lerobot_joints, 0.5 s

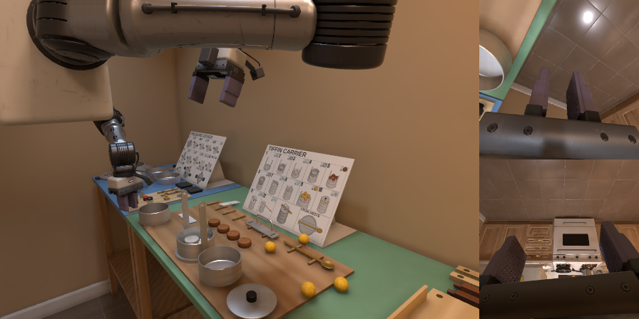R joints 79 52 -68 140 117 -104 81, 277 -196 1332, -36 0 -93, 18 -98 -7, 94. L joints 40 53 -109 138 25 -79 31, 166 201 994, 0 0 -100, -91 -41 1, 24. Torso joints 674. Base. Camera -31 -741 1331, 55 81 -21, 82 -57 -3
{"right_j1.pos": 78.9, "right_j2.pos": 51.6, "right_j3.pos": -68.3, "right_j4.pos": 139.6, "right_j5.pos": 117.0, "right_j6.pos": -103.6, "right_j7.pos": 81.2, "right_grip.pos": 100, "left_j1.pos": 40.2, "left_j2.pos": 52.9, "left_j3.pos": -108.6, "left_j4.pos": 137.8, "left_j5.pos": 25.4, "left_j6.pos": -79.2, "left_j7.pos": 31.4, "left_grip.pos": 25, "t1.pos": 674.2, "forward.pos": 0.0, "left.pos": 0.0, "turn_left.pos": 0.0}

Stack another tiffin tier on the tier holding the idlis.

{"right_j1.pos": 78.9, "right_j2.pos": 51.6, "right_j3.pos": -68.3, "right_j4.pos": 139.5, "right_j5.pos": 117.1, "right_j6.pos": -103.7, "right_j7.pos": 81.2, "right_grip.pos": 100, "left_j1.pos": 39.4, "left_j2.pos": 68.9, "left_j3.pos": -102.5, "left_j4.pos": 131.2, "left_j5.pos": 31.6, "left_j6.pos": -63.3, "left_j7.pos": 39.9, "left_grip.pos": 25, "t1.pos": 674.2, "forward.pos": 0.0, "left.pos": -0.1, "turn_left.pos": 0.0}
